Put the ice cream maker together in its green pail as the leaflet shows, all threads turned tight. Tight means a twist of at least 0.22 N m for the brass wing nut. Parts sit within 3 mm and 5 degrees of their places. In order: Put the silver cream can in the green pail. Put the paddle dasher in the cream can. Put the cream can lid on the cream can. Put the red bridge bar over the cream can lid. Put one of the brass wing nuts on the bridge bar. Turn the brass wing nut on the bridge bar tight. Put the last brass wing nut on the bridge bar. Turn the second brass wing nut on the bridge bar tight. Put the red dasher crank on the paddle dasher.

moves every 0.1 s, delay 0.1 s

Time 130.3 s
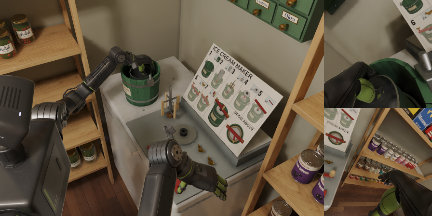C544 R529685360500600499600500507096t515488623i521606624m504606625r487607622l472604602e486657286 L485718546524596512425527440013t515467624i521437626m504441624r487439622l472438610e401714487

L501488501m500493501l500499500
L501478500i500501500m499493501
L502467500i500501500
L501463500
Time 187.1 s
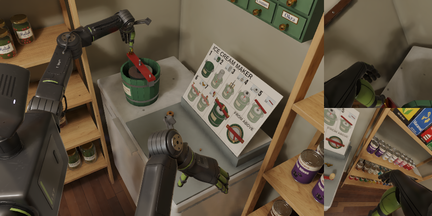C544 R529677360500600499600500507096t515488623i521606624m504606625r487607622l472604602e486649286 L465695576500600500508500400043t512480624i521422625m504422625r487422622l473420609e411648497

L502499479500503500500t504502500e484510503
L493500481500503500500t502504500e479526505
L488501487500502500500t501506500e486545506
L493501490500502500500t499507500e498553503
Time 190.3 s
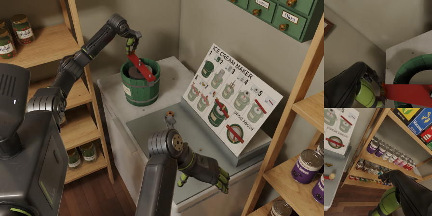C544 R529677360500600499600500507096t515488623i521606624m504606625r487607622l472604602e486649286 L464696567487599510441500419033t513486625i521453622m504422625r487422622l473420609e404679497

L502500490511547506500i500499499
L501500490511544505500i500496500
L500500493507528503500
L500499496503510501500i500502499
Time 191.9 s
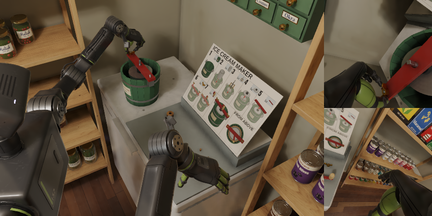C544 R529677360500600499600500507096t515488623i521606624m504606625r487607622l472604602e486649286 L466693566483593533412500452039t517491625i521451622m504420625r487420622l473419609e405685496

L517479469498500499500t498493499i500477502
L525487457498500499500t498494500i500479502
L529495449497500498500
L531498446496500498500
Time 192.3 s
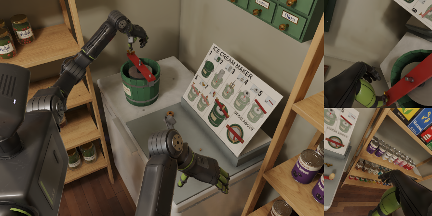C544 R529677360500600499600500507096t515488623i521606624m504606625r487607622l472604602e486649286 L473685554484594530413501451044t516485624i520429625m504423625r487422622l473420609e406680497

L531499447496500498500i500498500
L529499449496500497500e507488502
L528501450496500497500e509486502
L529503449496500498500e519497499
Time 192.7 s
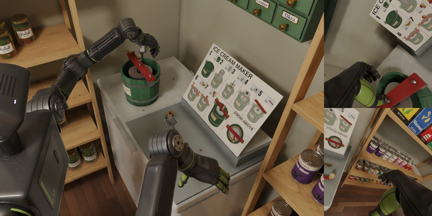C544 R529677360500600499600501507096t515488623i521606624m504606625r487607622l472604602e486649286 L487685531486596526413500451045t516484625i521424625m504423625r487422622l473420609e408677498

L530506448496500498500
L532511447496501497500
L531517448496501498500
L529522450496501498500
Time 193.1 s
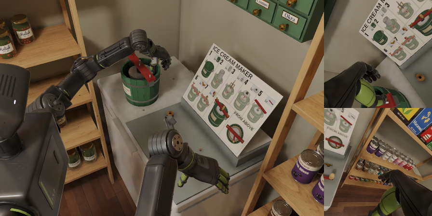C544 R529677360500600499600500507096t515488623i521606624m504606625r487607622l472604602e486649286 L502690506490598519413500451045t516484625i521424625m504423625r487422622l473420609e424683494

L528524451496500498500
L527525451497500498500
L527526451497500498500
L528526451497501498500
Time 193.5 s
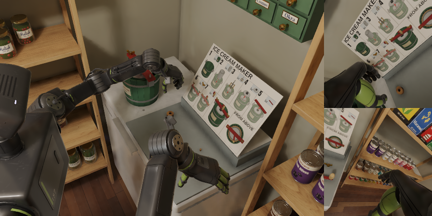C544 R529677360500600499600500507096t515488623i521606624m504606625r487607622l472604602e486649286 L514699488492599515412500452045t516484625i521424625m504423625r487422622l473420609e434690489

L528526452497501498500
L528526452497500497500
L528526452496500498500
L527526451496501498500
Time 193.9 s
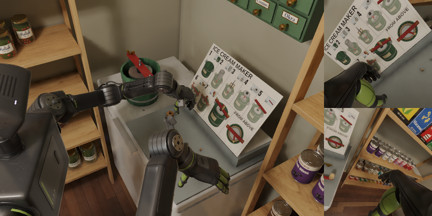C544 R529677360500600499600500507096t515488623i521606624m504606625r487607622l472604602e486649286 L527711467495599510412500452045t516484625i521424625m504423625r487422622l473420609e446699478

L527526451497501498500
L528526451497500498500
L528525452497500497500
L526524454497500497500
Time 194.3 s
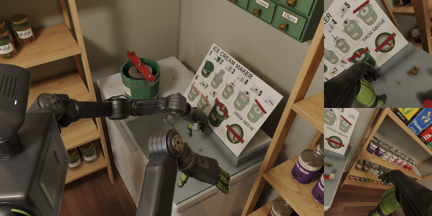C544 R529677360500600499600500507096t515488623i521606624m504606625r487607622l472604602e487649286 L539723446497600505412499452045t516484625i521424625m504423625r487422622l473420609e456705464

L523522458497501498500
L518517467498501498500
L512511478499500498500
L505505489
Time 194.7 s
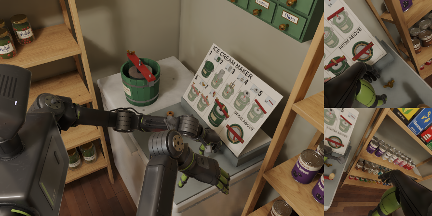C544 R529677360500600499600500507096t515488623i521606624m504606625r487607622l472604602e486649286 L550733428500600501412500453045t516484625i521424625m504423625r487422622l473420609e463708450

hold
hold
L499499500
L499501500t499494499i500505500m500504500r500505500l500505500
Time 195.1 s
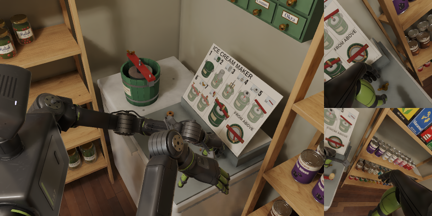C544 R529677360500600499600500507096t515488623i521606624m504606625r487607622l472604602e486649286 L552735425501600500412501453045t516484625i521424625m504423625r487422622l473420609e464708448

L501508501
L502516502t500495500i501505500m500504500r500506500l500505500
L501518502t500496500i501505500m500504500r500506500l500505500
L499516501500500500500t500497500i500505500m500504500r500506500l500505500
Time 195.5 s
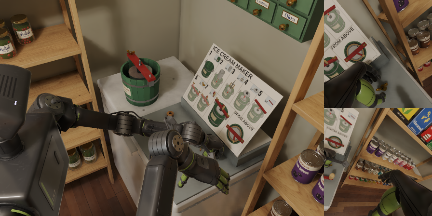C544 R529677360500600499600500507096t515488623i521606624m504606625r487607622l472604602e486649286 L552739426500600500412500453035t515478624i521429625m504427625r487427622l473425609e463709447

L498509500t500496500i500505500m500504500r500506500l500505500
L499502500t500496500i500505500m500504500r500506500l500505500
Lt500496500i500505500m500504500r500506500l500505500
Lt500496500i500505500m500504500r500506500l500505500
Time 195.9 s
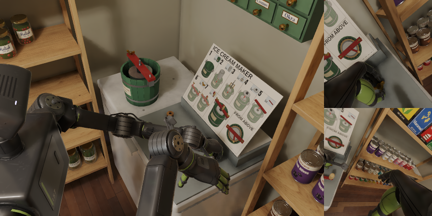C544 R529677360500600499600500507096t515488623i521606624m504606625r487607622l472604602e486649286 L553743426500600500412500453025t515474624i521435625m504432625r487435622l473432609e462711447

Lt500496500i500505500m500504500r500506500l500505500
Lt500496500i500505500m500504500r500506500l500505500
Lt500496500i500505500m500504500r500506500l500505500
Lt500495500i500506500m500504500r500506499l500505500
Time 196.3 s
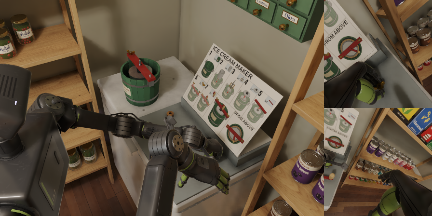C544 R529677360500600499600500507096t515488623i521606624m504606625r487607622l472604602e486649286 L553743426500600500412500453013t515469624i521442626m504438625r487444622l472439609e462711447

Lt500495500i500501500m500504500l500505500
Lt499500500m500504500r500501499l500505500
Lt500497499i499504499m499500500r501501500
Lt500491497i499508498m500501499
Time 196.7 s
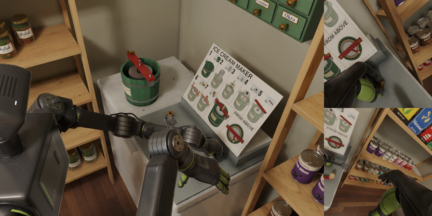C544 R529677360500600499600500507096t515488623i521606624m504606625r487607622l472604602e486649286 L553743426500600500412500453010t515467625i521443626m504441626r487447622l472445609e462711447

Lt501486496i499510497m500502498r500502499
Lt500488496r500502499
Lm501503499
L499497500
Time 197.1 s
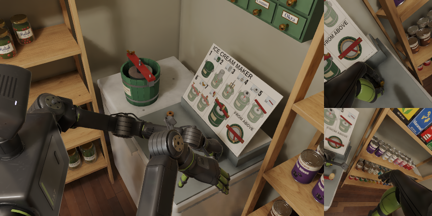C544 R529677360500600499600500507096t515488623i521606624m504606625r487607622l472604602e486649286 L553743426500600500412500453007t516465624i521444626m504441625r487447622l472447609e462711447

L498494500t500489497
L498484501
L496475504500498500500t500488497
L486471517500493500500t500487496i500510497m500504498r500503499
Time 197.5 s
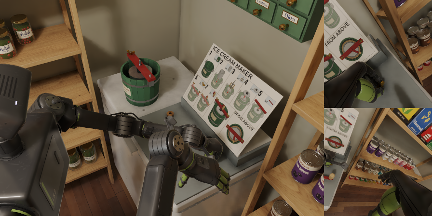C544 R530677360499600499600501507096t515488623i521606624m504606625r487607622l472604602e486649286 L553741426500600500412500453007t516465624i521444626m504441625r487447622l472447609e463710447

L476471530499489500500t500486495
L471470540499486500500t500485495i499510496m500504498
L468469543500484501500t500484494r501503499
L467469544500483501500
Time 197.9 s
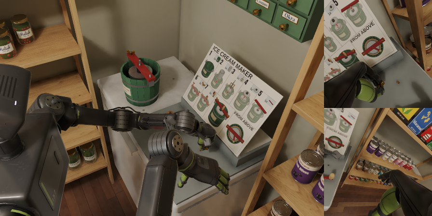C544 R529677360500600499600500507096t515488623i521606624m504606625r487607622l472604602e486649286 L544728438501600499420500441006t516465624i522446626m504441625r487448622l472447609e460709455

L467469544500483501500
L467469544500483501500e488489525
L467469544500484500500e487481531
L469469542500485500500e482462545
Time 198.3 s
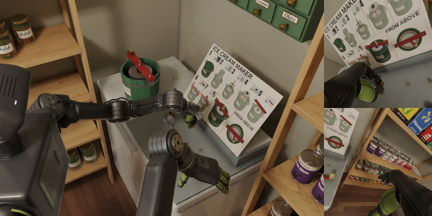C544 R529677360500600499600501507096t515488623i521606624m504606625r487607622l472604602e486649286 L529714459501600499439500421006t516465624i521445626m504441625r487448622l472447609e452704469

L470470540500485500500e478447550
L469470542500484501500e474444545
L468470543500484501500e471448536
L467468543500484500500e470452528
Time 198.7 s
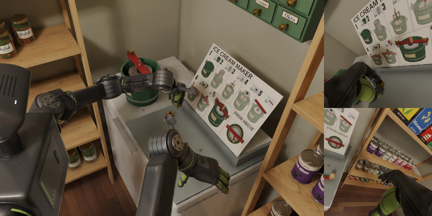C544 R529677360500600499600500507096t515488623i521606624m504606625r487607622l472604602e486649286 L517703475501600500456500410006t516465624i521445626m504441625r487448622l472447609e444687485

L467467543500484500500e468458522
L466471545500483500500e470466516
L465476546500482500500e470472513
L466482545500483500500e471480510
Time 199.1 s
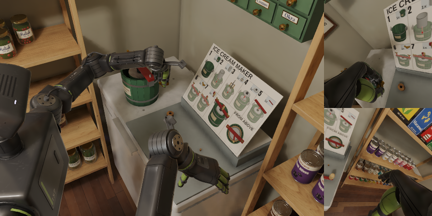C544 R529677360500600499600500507096t515488623i521606624m504606625r487607622l472604602e486649286 L501690497501600500483500401006t516465624i521445626m504441625r487448622l472447609e426666496

Re500499501 L467487544500484500500e474486507
L473495534500487501500t499485495e480492503
L482501522500491500500e487498502
L491501510
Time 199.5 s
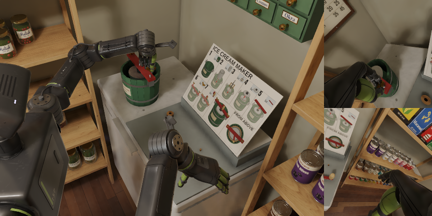C544 R529677360500600499600501507096t515488623i521606624m504606625r487607622l472604602e486649286 L489686513500600499503499400006t516465624i521445626m504441625r487448622l472447609e418662498

L497500502501499500500
hold
hold
hold
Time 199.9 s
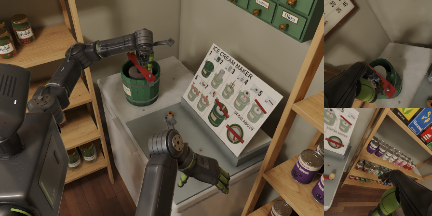C544 R529677360500600499600500507096t515488623i521606624m504606625r487607622l472604602e486649286 L488687516501600500507500400006t516465624i521445626m504441625r487448622l472447609e416662498

hold
L501505498500498500500
L504511497500496500500
L504512497500497500500
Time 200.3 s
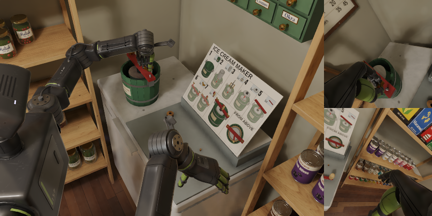C544 R529677360500600499600500507096t515488623i521606624m504606625r487607622l472604602e486649286 L488689516500600500509500400006t516465624i521445626m504441625r487448622l472447609e417662498

L501510498
L499508498
L498506499
L498505499
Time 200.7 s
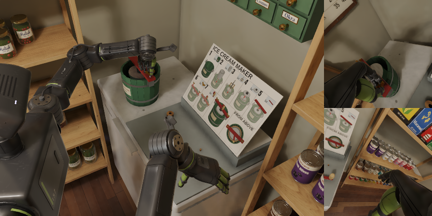C544 R529677360500600499600501507096t515488623i521606624m504606625r487607622l472604602e486649286 L489693515500600500510500401006t516465624i521445626m504441625r487448622l472447609e417663498

L499505499
hold
hold
hold
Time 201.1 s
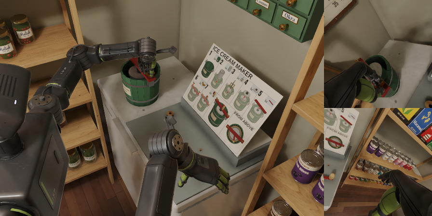C544 R529677360500600499600500507096t515488623i521606624m504606625r487607622l472604602e486649286 L489696515500600500510500401006t516465624i521445626m504441625r487448622l472447609e417663498

L497497495t499489497i500507498m500503499
L497495492t500496499i500502499m500501500r500501500
L497495494500500501500t500502500i500500499m500499500r500499500l500499500
L497494496t500505500i499499499m500498499r500498499l500496500
L497494498t499507500i499498499m500497499r500497499l500494500
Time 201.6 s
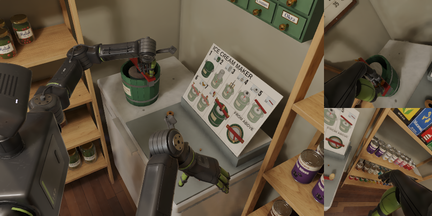C544 R530677361499600499600501507096t515488623i521606624m504606625r487607622l472604602e486649286 L489695515500600500510500401009t516464624i522442627m504439626r487446623l472447609e417663498

L497495500t499516500i500484499m500484499r500477499l500480500
L496497502t499516500i499482498m500485500r501480499l500478500
L494499503500501500500i500483499m500489500r501488499
L491499504i500493500r500494500l501492499
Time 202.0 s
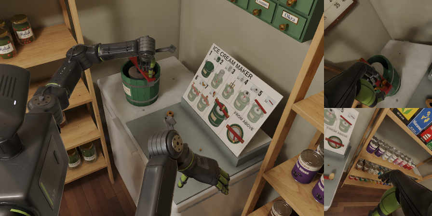C544 R529677360500600499600500507096t515488623i521606624m504606625r487607622l472604602e486649286 L488693515500600500510500401037t515479624i521428625m504426625r487428622l472428610e416663498

L488499505500502500500i500499500
L487498510500503500500i500501500
L489498516500504500500
L496499521500504500500
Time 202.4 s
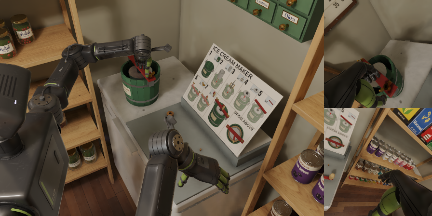C544 R529677360500600499600500507096t515488623i521606624m504606625r487607622l472604602e486649286 L483694519499600500506500400047t515484624i521422625m504422625r487422622l473420609e409663499

L504499522500504500500
L513499518500503499500t500497500
L519499512501503499500t501495500
L521499503501504500500
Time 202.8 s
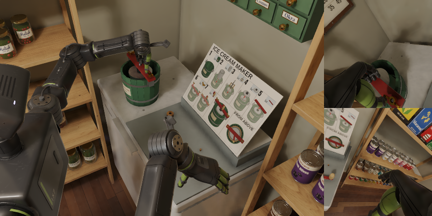C544 R529677360500600499600500507096t515488623i521606624m504606625r487607622l472604602e486649286 L485694527499600499501499400051t513488624i521422625m504422625r487422622l473420609e411663499

L520499493501504500500t504495500
L516498483500504499500t504497500
L509498478500503499500t505499500
L499499477501503500500t504502501
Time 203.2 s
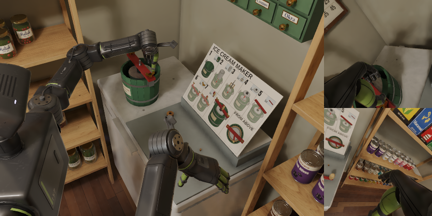C544 R529677360500600499600501507096t515488623i521606624m504606625r487607622l472604602e486649286 L494694526500600500495499400043t514480624i521422625m504422625r487422622l473420609e417663498

L490499479500504500500t502504501
L483499486500504500500t500506501
L479499493500504500500t498506500
L479499502500504500500t497506500
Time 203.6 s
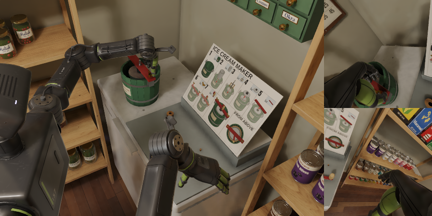C544 R530677360500600499600501507096t515488623i521606624m504606625r487607622l472604602e486649286 L491694518500600500490500401043t519480625i521422625m504422625r487422622l473420609e414663499

L482498510500503500500t496505500
L488498517500503500500
L495499520500504500500t495500500
L504499520500504500500
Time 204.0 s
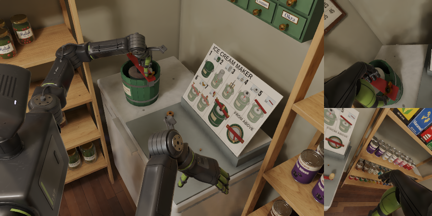C544 R529677360500600499600500507096t515488623i521606624m504606625r487607622l472604602e486649286 L485694521500600500485500401051t518488625i521422625m504422625r487422622l473420609e405662499

L512499517500504500500t496495499
L519499509500504500500t498494499
L522499500500504500500t501493499
L520498491501504500500t503494500
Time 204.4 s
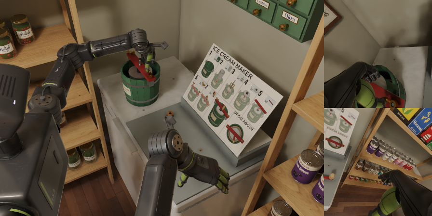C544 R529677360500600499600500507096t515488623i521606624m504606625r487607622l472604602e486649286 L489694528499600499479499402051t511488624i521422625m504422625r487422622l473420609e409663499

L516498484501503499500t505495500
L509498479500503499500
L500499477500504500500t505500501
L491499479500504500500t504503501
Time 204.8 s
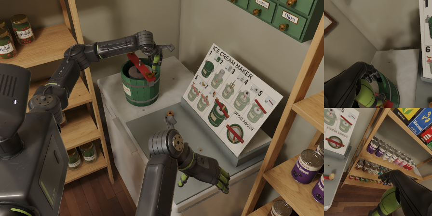C544 R529677360500600499600501507096t515488623i521606624m504606625r487607622l472604602e486649286 L496694523500600500474500404042t513479623i521422625m504422625r487422622l473420609e414664499

L484499484500503500500t503505501
L479499493500503500500t501506501
L478499501500504500500t499506501
L482499510500504500500t497506500
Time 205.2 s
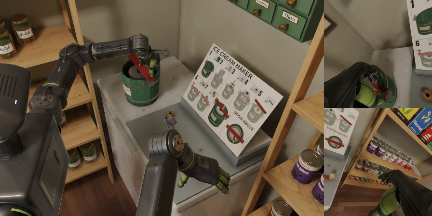C544 R529677360500600499600501507096t515488623i521606624m504606625r487607622l472604602e486649286 L490694517500600500467500405044t519481625i521422625m504422625r487422622l473420609e405662499

L487499516500504500500t496505500
L495499520500504500500t495503500
L504499520500504500500t495500500
L512499516500504500500t495497499
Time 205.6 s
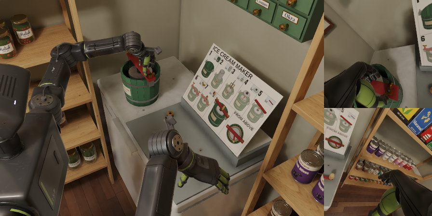C544 R529677360500600499600500507096t515488623i521606624m504606625r487607622l472604602e486649286 L486695524500600500462500408052t517490625i521422625m504422625r487422622l473420609e402662499

L518499510500504500500t496494499
L521498501501503500500t499493499
L521498492501503499500t501493500
L516498484501504499500t504493500
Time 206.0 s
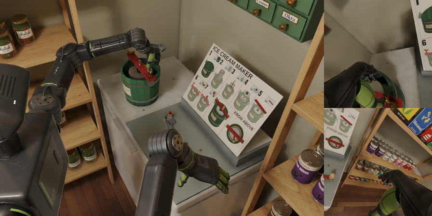C544 R529677360500600499600500507096t515488623i521606624m504606625r487607622l472604602e486649286 L493695528499600499457499410051t510488624i521422625m504422625r487422622l473420609e407663499

L509498478500504500500t505495500
L500498476500504500500t506498500
L492499478500503500500t505501501
L484499485500503500500t504504501
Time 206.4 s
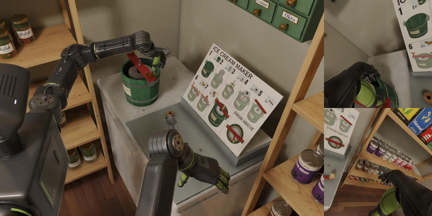C544 R529677360500600499600501507096t515488623i521606624m504606625r487607622l472604602e486649286 L497695520500600500452500412041t514479623i521422625m504422625r487422622l473420609e410663499

L479499492500504500500t502505501
L478499501500504500500t500506501
L481499509500504500500t498507501
L488499515500504500500t496506500
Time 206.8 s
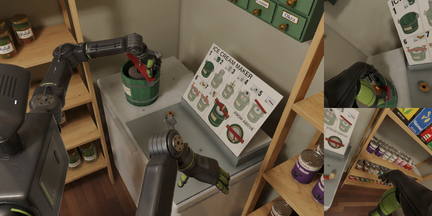C544 R529677360500600499600500507096t515488623i521606624m504606625r487607622l472604602e486649286 L489695517500600500447500415044t519481625i521422625m504422625r487422622l473420609e400662499

L494499520500503500500t495505500
L503499520500503500500t495502500
L511499518500504500500t495499500
L518499510500504500500t496496499
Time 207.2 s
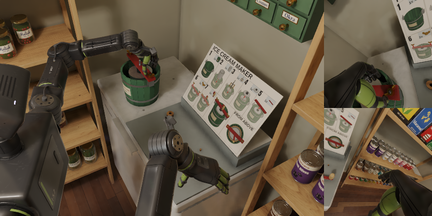C544 R529677360500600499600500507096t515488623i521606624m504606625r487607622l472604602e486649286 L489695525499600500442499418053t516490625i521422625m504422625r487422622l473420609e400662499

L521499501500504500500t497494499
L521498492501504499500t500493499
L517498485501504499500t502493500
L509498479501503499500t504494500
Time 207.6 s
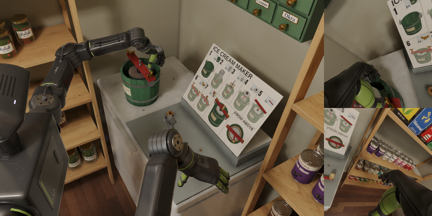C544 R529677360500600499600500507096t515488623i521606624m504606625r487607622l472604602e486649286 L497695525500600500437500422049t510486624i521422625m504422625r487422622l473420609e407663499

L501499476500503500500t505496500
L491499478500504500500t505499500
L484499483500504500500t505502501
L480499492500503500500t503504501
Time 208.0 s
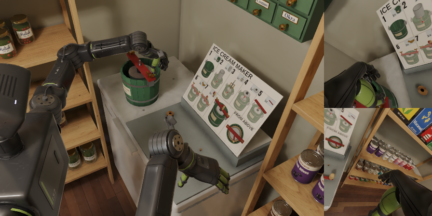C544 R530677360499600499600501507096t515488623i521606624m504606625r487607622l472604602e486649286 L498695517500600500433500425041t514479623i521422625m504422625r487422622l473420609e406663499

L480499501500503500500t502506501
L485499507500503500500t499506501
L491499509500503500500t498506501e493502500
L496499506t496505500
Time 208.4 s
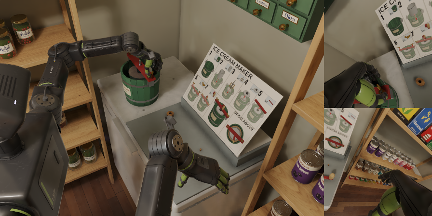C544 R529677360500600499600500507096t515488623i521606624m504606625r487607622l472604602e486649286 L491695517500600500430500429044t519481624i521422625m504422625r487422622l473420609e398661499

Lt495504500
hold
Lt494501500
hold
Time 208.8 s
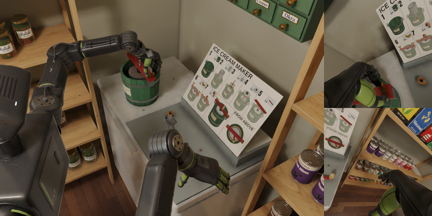C544 R529677360500600499600500507096t515488623i521606624m504606625r487607622l472604602e486649286 L490695518500600500429500430049t518486625i521422625m504422625r487422622l473420609e397662499

Lt494500499
Li500509500
Li502507501
Li501507501
